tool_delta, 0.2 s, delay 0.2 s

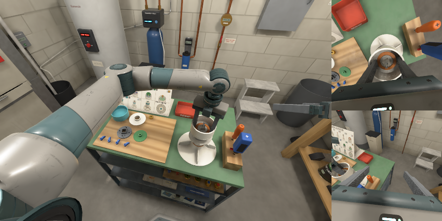R 485 359 370, -18 63 75, 98 11 14, 128. L 177 516 389, 0 100 0, 87 0 -50, 70. Base. Camera 704, 0 72 70, 100 0 0

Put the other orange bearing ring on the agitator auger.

R500500500 L500500500500500500515 B500500500
